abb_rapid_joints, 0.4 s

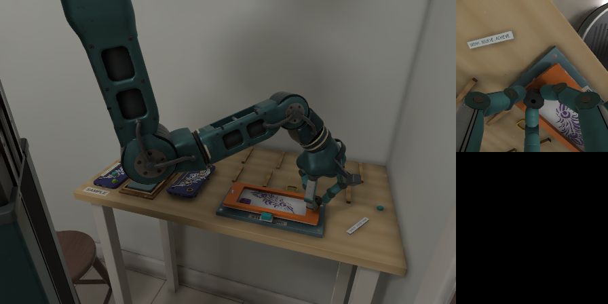R joints 9 1 107 -10 -63 -154, 474 -62 64, 15 9 -98, -85 51 -9, 22, tips 0 -18 152, 18 10 152, -16 9 152. Torso joints 745. Base. Camera 28 -495 483, 40 80 -46, 89 -45 0
MoveAbsJ [8.7,1.0,106.8,-10.2,-63.1,-154.0], vmax, fine, tool0;
g_MoveTo 21.7;
Set_thumb [0.0,-17.7,152.3];
Set_index [18.0,10.4,152.1];
Set_middle [-16.4,9.5,152.0];
Set_torso [744.5];
Set_base [0.0,0.0,0.0];

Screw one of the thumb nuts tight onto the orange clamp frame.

MoveAbsJ [8.8,0.8,105.8,-10.3,-61.9,-153.7], vmax, fine, tool0;
g_MoveTo 6.8;
Set_thumb [0.0,-8.6,148.3];
Set_index [5.0,4.4,146.1];
Set_middle [-3.5,2.1,145.8];
Set_base [0.3,0.0,0.0];
